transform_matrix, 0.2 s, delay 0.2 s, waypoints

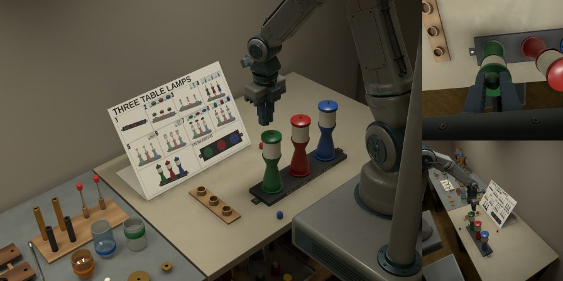R 470 16 1031, 0 1 -100, -1 -100 -1, 17. Base. Camera -512 909 1899, 67 -48 -57, -62 -78 -7
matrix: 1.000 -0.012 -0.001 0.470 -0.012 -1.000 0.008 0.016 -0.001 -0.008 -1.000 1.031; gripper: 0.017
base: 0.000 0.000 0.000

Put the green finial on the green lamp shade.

matrix: 1.000 -0.012 0.002 0.452 -0.012 -1.000 0.010 0.017 0.002 -0.010 -1.000 1.025; gripper: 0.010
